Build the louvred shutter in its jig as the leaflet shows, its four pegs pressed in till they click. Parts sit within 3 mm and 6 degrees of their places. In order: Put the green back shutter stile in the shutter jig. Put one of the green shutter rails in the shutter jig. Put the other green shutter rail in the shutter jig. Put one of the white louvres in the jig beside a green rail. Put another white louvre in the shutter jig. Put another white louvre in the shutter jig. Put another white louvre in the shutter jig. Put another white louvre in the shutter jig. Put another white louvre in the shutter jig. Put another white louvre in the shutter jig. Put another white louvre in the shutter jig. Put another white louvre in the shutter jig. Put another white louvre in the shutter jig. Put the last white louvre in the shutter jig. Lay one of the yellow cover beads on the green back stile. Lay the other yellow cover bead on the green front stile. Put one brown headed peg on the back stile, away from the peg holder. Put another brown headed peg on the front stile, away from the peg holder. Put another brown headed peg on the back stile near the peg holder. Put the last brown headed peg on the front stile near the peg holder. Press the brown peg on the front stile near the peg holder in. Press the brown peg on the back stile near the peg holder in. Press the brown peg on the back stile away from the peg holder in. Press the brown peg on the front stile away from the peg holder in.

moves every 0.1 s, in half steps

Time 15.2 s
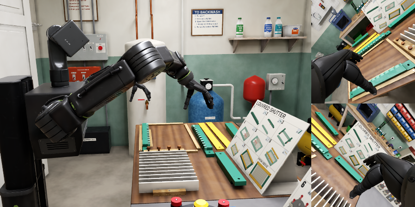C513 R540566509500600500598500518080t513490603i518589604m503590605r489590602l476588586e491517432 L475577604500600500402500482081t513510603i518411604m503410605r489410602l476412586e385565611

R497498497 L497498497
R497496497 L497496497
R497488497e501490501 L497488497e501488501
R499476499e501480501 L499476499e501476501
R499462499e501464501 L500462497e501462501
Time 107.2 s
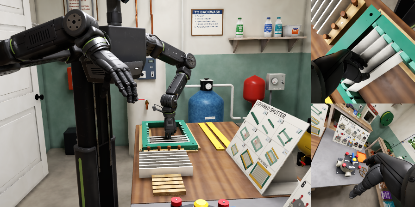C513 R476536413500600500587500451080t513490603i518589604m503590605r489590602l476588586e386513443 L512626601497575566491434575017t513474605i520446605m505444605r492466553l482468548e540531641

L499456499i500498501r500500502l500500501
L499444496i500501500m501501501l501500501
L499448496i500502500m500506499
L499466499l500500501
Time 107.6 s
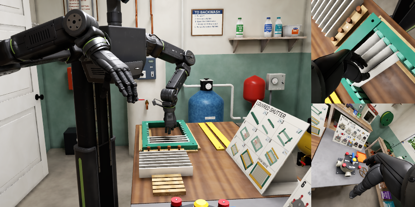C513 R476536413500600500587500451080t513490603i518589604m503590605r489590602l476588586e386513443 L512618600497575566491434575017t513474605i520446605m506444606r492466555l482468549e540527644

Lm500504499
Lm500502499
hold
hold
B496502503
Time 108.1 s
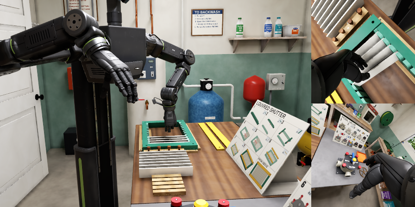C513 R476536413500600500587500451080t513490603i518589604m503590605r489590602l476588586e386513443 L512617600497575566491434575015t513474605i520447605m506447605r492466555l482468550e539526644

B486506511
B472512523
B458518534
B449522541
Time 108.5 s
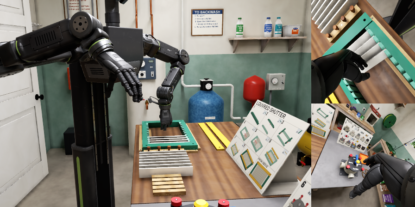C513 R479537422500600501590501456080t513490603i518589604m503590605r489590602l476588586e386513449 L503616611493575566487434574015t513474605i520447605m506447605r492466555l482468550e528526659

B445523543
B448522541
B457519535
B470513525
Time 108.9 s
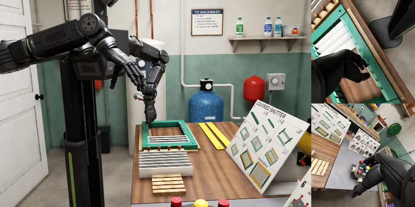C513 R478535448500600499594500466080t513490603i518589604m503590605r489590602l476588586e385513460 L481617638486576564478435572015t513474605i520447605m506447605r492466555l482468550e502526685

B485506513
hold
hold
hold
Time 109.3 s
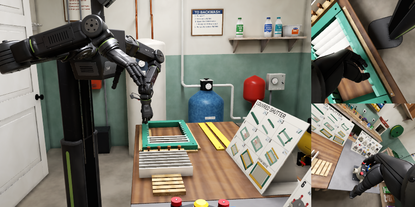C513 R479536451500600500595500468080t513490603i518589604m503590605r489590602l476588586e385513462 L478617640484575564477434572015t513474605i520447605m506447605r492466555l482468550e496527690

hold
hold
hold
hold
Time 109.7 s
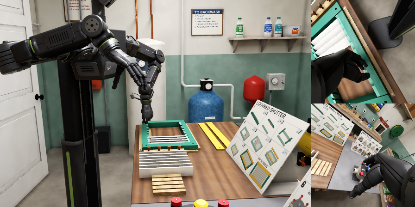C513 R479536451500600500595500468080t513490603i518589604m503590605r489590602l476588586e385513462 L478617640484575564477434572015t513474605i520447605m506447605r492466555l482468550e496526690

hold
hold
L500498500
hold
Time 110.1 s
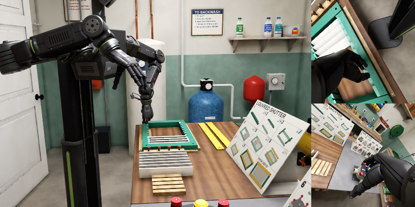C513 R479536450500600500595500468080t513490603i518589604m503590605r489590602l476588586e385513462 L478617640484575564477434572015t513474605i520447605m506447605r492466555l482468550e496526690

hold
L502500479496502499500
L509500452490502498500
L517500414484504498500
